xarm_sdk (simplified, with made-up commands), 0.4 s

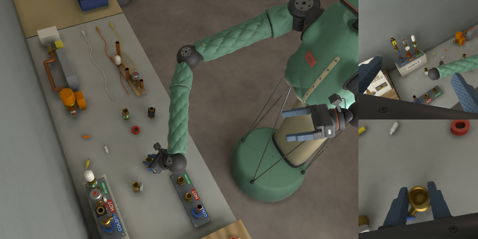R 906 -57 62, 39 -59 -70, -84 -55 0, 31. L 567 260 660, 82 -42 -38, -55 -75 -37, 110. Base. Camera 1135 555 1523, -27 -44 -86, -90 43 6
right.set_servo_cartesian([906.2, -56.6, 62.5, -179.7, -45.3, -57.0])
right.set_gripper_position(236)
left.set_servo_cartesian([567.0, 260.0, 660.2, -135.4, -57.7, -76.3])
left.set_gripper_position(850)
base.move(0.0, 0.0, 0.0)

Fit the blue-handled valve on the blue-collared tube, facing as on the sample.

right.set_servo_cartesian([906.6, -56.7, 69.5, -180.5, -44.9, -55.9])
right.set_gripper_position(156)
left.set_servo_cartesian([567.9, 259.9, 660.1, -135.3, -57.7, -76.3])
base.move(-0.1, 0.1, 0.0)
